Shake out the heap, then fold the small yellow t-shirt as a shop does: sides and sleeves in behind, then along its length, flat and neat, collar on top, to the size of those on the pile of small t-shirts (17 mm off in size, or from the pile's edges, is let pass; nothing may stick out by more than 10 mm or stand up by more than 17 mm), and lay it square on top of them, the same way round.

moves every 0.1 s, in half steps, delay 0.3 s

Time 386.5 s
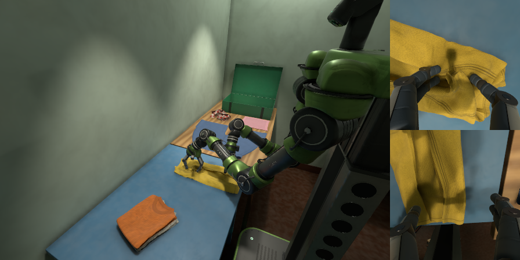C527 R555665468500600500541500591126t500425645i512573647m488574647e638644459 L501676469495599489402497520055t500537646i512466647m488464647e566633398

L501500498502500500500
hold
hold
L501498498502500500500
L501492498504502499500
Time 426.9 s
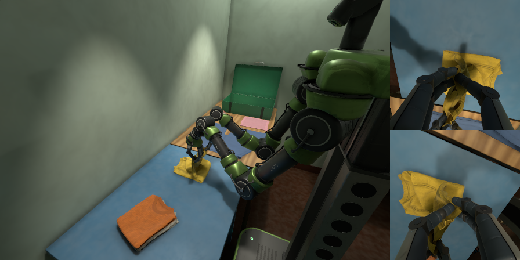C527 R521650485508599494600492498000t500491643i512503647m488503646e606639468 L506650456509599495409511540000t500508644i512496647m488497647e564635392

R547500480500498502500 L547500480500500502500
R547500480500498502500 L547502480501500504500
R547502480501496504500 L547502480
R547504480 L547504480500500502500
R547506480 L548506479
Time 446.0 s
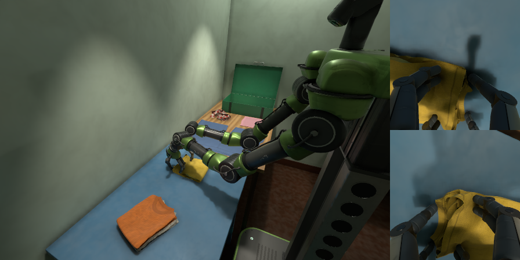C527 R488679497511599498599488490066t500458646i512541647m488541646e583626474 L476680470512599495410513541051t500534645i512466646m488466647e546622403

hold
Rt500504500i500496500m500495501 Lt500497501i500504501m500505500
R506502499500498498500t500505500i500495500 L505506497497500497500t500495500
R508502498t500505500i500495500m500495501 L509506496i500505500m500506500
R510502498501498496500t500505500i500495500m500495500 L513506495497500495500t500495500i500506500m500506500
R510504499501500496500t500505500i500495500m500495500 L513506495497500495500t500495500i500506500m500506500
R512504499501500496500t500505500i500495500m500495500 L511504495496500493500t500495500i500505500m500506500
R512504499499500494500t500505500i500495500m500495500 L511504495496500493500t500495500i500506500m500506500
R514504499499500494500t500505500i500495500m500495500 L511504493496500493500t500495500i500506500m500506500
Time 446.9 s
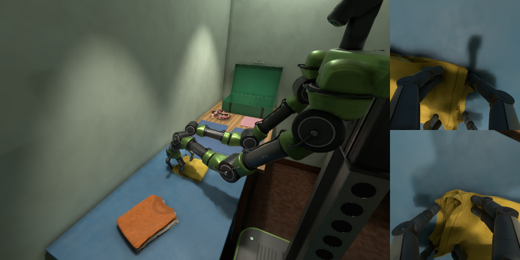C527 R489679497513599498599487491057t500463646i512537647m488537647e583626474 L477680469513599494410514541043t500530645i512471647m488470647e546622403

R514502499500500492500t500505500i500495500m500495500 L511504493496500493500t500495500i500506500m500506500
R514504499500500492500t500505500i500495500m500495500 L509504496496500491500t500495500i500506500m500506500
R512504499499500490500t500505500i500495500m500495500 L509504496495500489500t500496500i500506500m500506500
R512504499499500488500t500505500i500495500m500495500 L509504496495500487500t500496501i500506500m500506500
R512502499499500486500t500505500i500495500m500495500 L511504495492500485500t500496500i500506499m500506499
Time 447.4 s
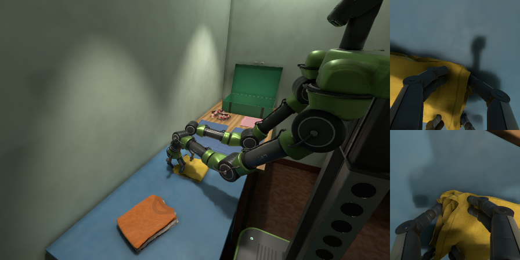C527 R491679497516599498598484491044t500469646i512530647m488530647e583626474 L478680468518598492411519541028t500523645i512479647m488478647e545621404

R514504497498500484500t500505500i500495500m500495500 L511504493492500485500t500495500i500506499m500506499
R512504497499500482500t500505500i500495500m500496500 L511504493492500485500t500495500i500506500m500506500
R512502499500500484500t500505500i500495500m500496500 Lt500495500i500505500
R512502499499500486500t500504500i500495500m500496500 L505502497t500495500i500505500m500506500
Rt500504501i500494500m500496501 Lt500497500i500507499m500507499
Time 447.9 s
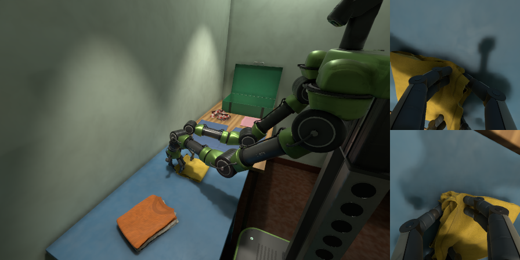C527 R493679497524597497597476491030t500476645i512523647m488522646e580624474 L480679468526596488413529540015t500518645i512487647m488484647e542617407

R508502498t500504501i500494500m500496501 L505504497500500498500t500500499i500507499m500508499
Rt500505500i500494499m500495500 Li500507499m500503499
Rt500506500i500493500m500494500 Li500507499
Rt500506499m500494499 Lt500494498i500506497m500508497
R504504499t500502499i500493499m500494499 Lt500483493i500513493m500516493
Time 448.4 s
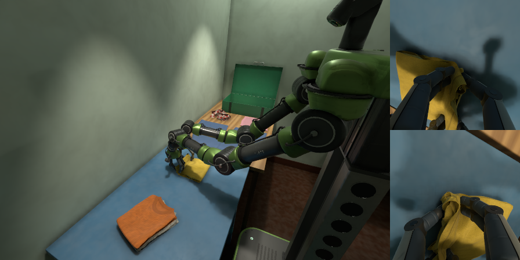C527 R494679497532595496594468491018t500482646i512516647m488517647e577622475 L480679468530594486414533539009t500515646i512492648m488487648e540615408

Rt500501499i500491498m500493499 Lt500474487i500520488m500523489
Lt500473485i500521487m500524488
Ri500496498m500498499 Li500521488
Rt500512495i500489495m500491496 L501506498
R502506500t500523490i500482491m500483492
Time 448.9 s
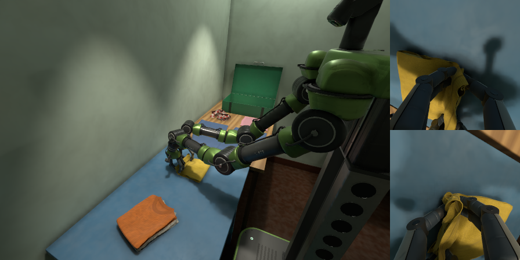C527 R495679496532595496594467491012t500484646i512512648m488513647e577622475 L481679468531594486415534539004t500513644i512495647m488489647e540615408

Rt500529484i500476487m500477488
Ri500477488m500478489
hold
Rt500525486
hold
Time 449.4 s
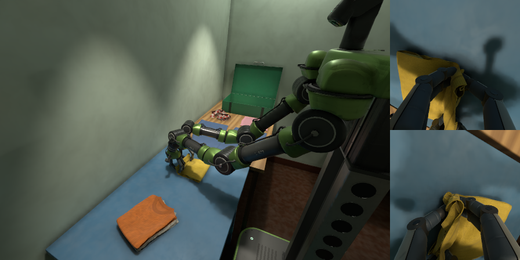C527 R495679496533594496594467491006t500487644i512510647m488511646e577622475 L481680467531594486415534539003t500512644i512495646m488490646e540615408

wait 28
R502502500 L501504498
R502498500500500502500 L501498498500500502500
R504492499 L503492497
R503486497503500503500 L503486497501500504500t500476487
R505482497503500505500 L503482497501500504500
R503478497 L505480495501500504500
R506478499501500504500 L505478495501500504500
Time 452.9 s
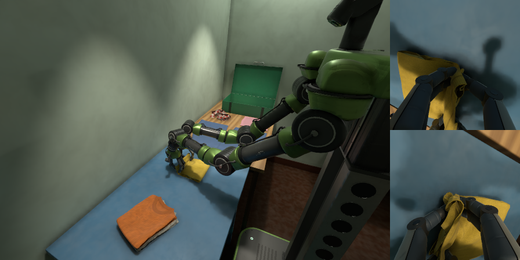C527 R495679497532595496594468491006t500488644i512510647m488510646e577622475 L481679467530594486414533539002t500512644i512495646m488491646e540615407

R506478499499500504500 L505476497501500506500
R506478499500500506500 L503476497
R506476499500500506500 L505476497501500506500
R506474499500500506500 L505474497503500505500
R508474498500500506500 L507474496503500505500
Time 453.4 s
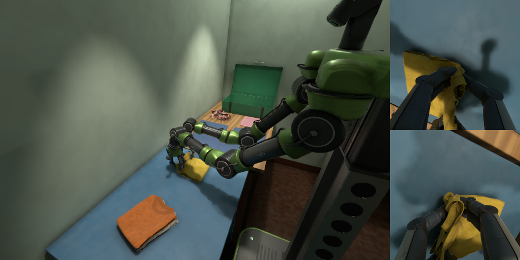C527 R496674496529596497595471491005t500488644i512510647m488510646e580624474 L481674467527595487413530540002t500512644i512495646m488492646e543618406

R507474496500500506500 L507474494
R507474496499500504500 L507474494501500506500
R507474496499500504500 L507474496
R506480499 L505482497501500504500
R504490499499500502500
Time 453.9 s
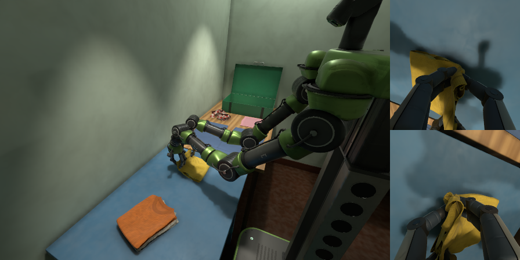C527 R497669496524597497597476491005t500488644i512510647m488510646e582626474 L482669466524596489412526540002t500512644i512495646m488492646e545621404

R502496500
hold
hold
hold
hold
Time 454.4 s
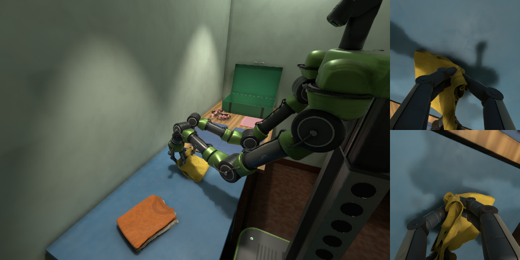C527 R497666496522597496597477491005t500487644i512510647m488510646e583627474 L483666466522597489412524540002t500512644i512496646m488492646e546622404

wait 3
R507486496500500502500 L505486497502498501500
R511474495501500504500 L511472495503498505500
R516464492500500506500 L516464492504500507500
R518464491500498506500 L518462491504500507500
R518464491500498506500 L518462491503500505500
R517464494500498506500 L516462492503500505500
R517464494 L516464492503500505500
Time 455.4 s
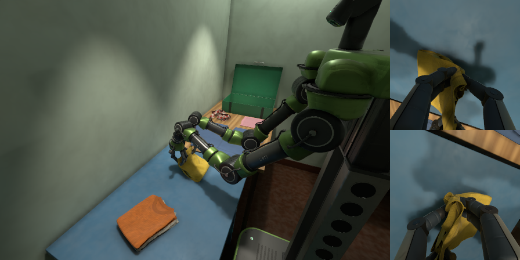C527 R498663495521598496597479491005t500487644i512509647m488510646e585628473 L484663466520598491411522540002t500512644i512496646m488492646e548623402

R519464493500500506500 L518464491502500508500
R522464490500500506500 L522464490502500508500
R524464488500498508500 L524464488502500508500
R528464487502498508500 L526464487504500507500
R528464487502498508500 L528466487504500507500
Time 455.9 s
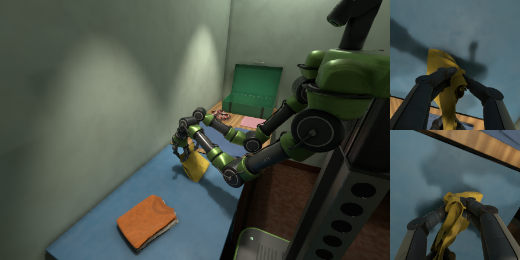C527 R502655493516599496598484492005t500487644i512509646m488510646e588630473 L488655464515599494410516541002t500512644i512496646m488492646e551626401

R528464487502498508500 L526464487504500507500
R526466487502498508500 L524464488504500507500
R520466491502498508500 L520466489502500508500
R515466492502498508500 L516466490502500508500
R509464494502498508500 L511466493502498508500
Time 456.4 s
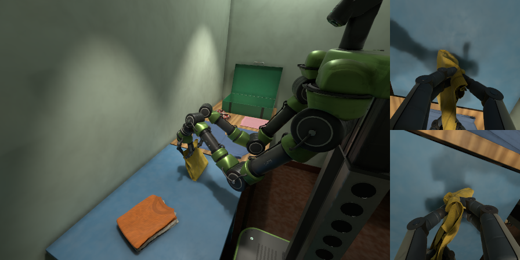C527 R507648491510599497599489493005t500487644i512509646m488510646e592633471 L492648462509599496409510541002t500512644i512496646m488492646e555629398

R503464495502498508500 L507464494504496507500
R500464498502496508500 L503464495504494507500
R496462499502496508500 L502462493504494507500
R494464500502494508500 L502464493501494506500
R494464500502496508500 L502466493501494506500
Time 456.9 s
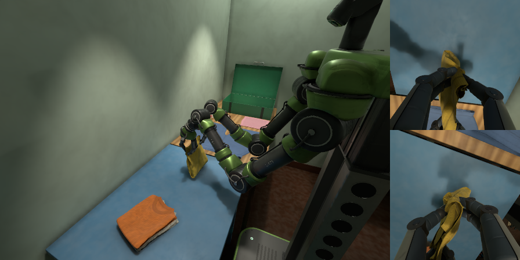C527 R510640489504600499600496494005t500487644i512509646m488510646e594633471 L496640460503600499409503540002t500512644i512496646m488492646e557630398

R492468500502496508500 L501470496504494507500
R492472502502496508500 L501472496504492507500
R490478502501494506500 L501476498501490506500
R488480503501494504500 L500480500501488504500
R483482506500492502500 L499482502500486502500
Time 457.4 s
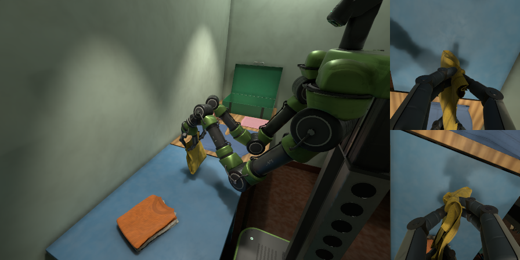C527 R508633489498600501600502498005t500487644i512509646m488510646e591632471 L496633459498600501407498536002t500513644i512496646m488492646e557629399

R480482509499492502500 L495484503500486502500
R478484512499492502500 L493484506500486502500
R478486512499494502500 L493486506500486502500
R476486512500494502500 L491486506500484502500
R474488511500494502500 L491488506500484502500
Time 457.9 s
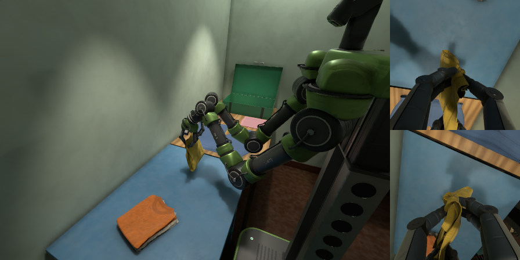C527 R505629491495600501600505502005t500487644i512509646m488510646e588630473 L495629460495600502404495529002t500513644i512496646m488492646e556628401

R472488511501492504500 L489490507500484502500
R472490511501492504500 L490490509500486502500
R474492511500492502500 L492492508500486502500
R476492510500492502500 L494494508500486502500
R478496510499492502500 L493496506499486502500
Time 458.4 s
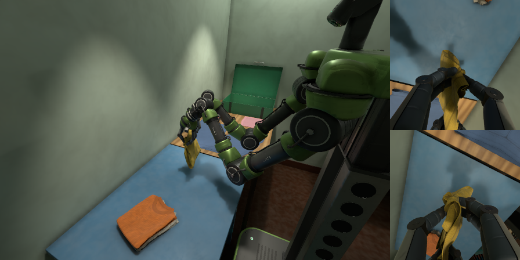C527 R499626494494600500600506508005t500487644i512509646m488510646e583627476 L493626462494600502402493517001t500512644i512496646m488492646e555626404

R477496508499494502500 L493496506499486502500
R479496507499494502500 L493496506500486502500
R479496507500492502500 L495498505500486502500
R479496507500492502500 L495496505500486502500
R479496505500492502500 L496496507500486502500
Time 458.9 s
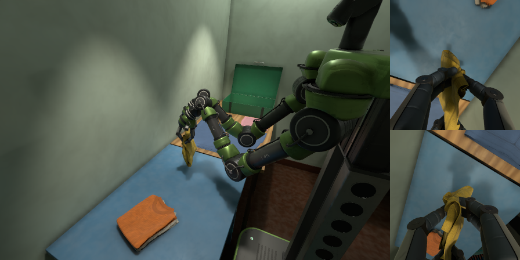C527 R493625496492600500599508513005t500488644i512509646m488510646e580623478 L491625463492600501401492507001t500512644i512496646m488492646e553623407

R479498507500492502500 L494496508500486502500
R481498507499492502500 L493498506500486502500
R481496507499492502500 L493498506500488502500
R481498505499494502500 L493498506500488502500
R481498505500492502500 L496498507499486502500
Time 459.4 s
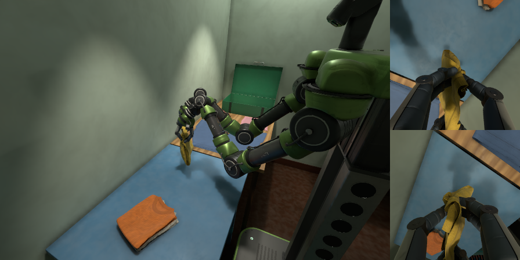C527 R488625498491600499598509519005t500488644i512509646m488510646e577621479 L489624466491600500400491496001t500512644i512496646m488492646e553621410

R481498505500494502500 L496498507499486502500
R488496503500494502500
hold
hold
hold
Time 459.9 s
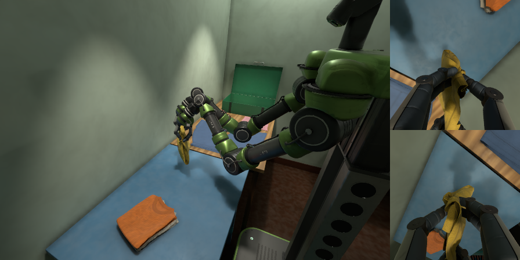C527 R483624500490600498596510525005t500488644i512509646m488510646e574618481 L487624468490599499402490486001t500512644i512497646m488492646e552619412

hold
hold
hold
hold
hold
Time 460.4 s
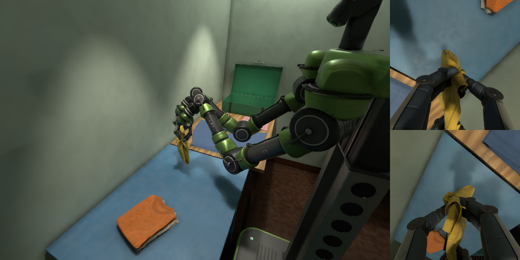C527 R482624500490599498596510526005t500488644i512509646m488510646e574617481 L487624468489599498402489484001t500512644i512497646m488493646e552619413

hold
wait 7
B501500506
B503500517
B506501530
R498500499 B508502542
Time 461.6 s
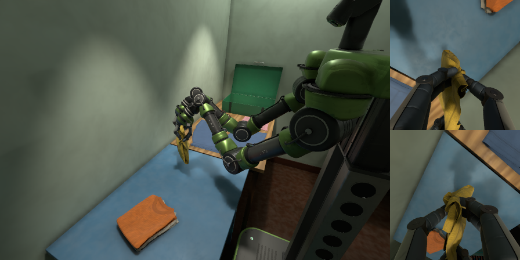C527 R482624500490599498596510526005t500488644i512509646m488510646e574617481 L487624468489599498402489484001t500512644i512497646m488493646e552619413

B511502553
B512502563
B514503570
B514503575
B515503577
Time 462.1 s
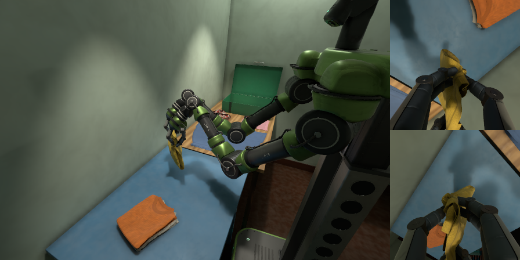C527 R468625483490599496592511537005t500488644i512509646m488510646e561617475 L477624451490599497404489473001t500512644i512497646m488493646e548619404

B515503578
B515503576
B513503572
B512503566
B511502557
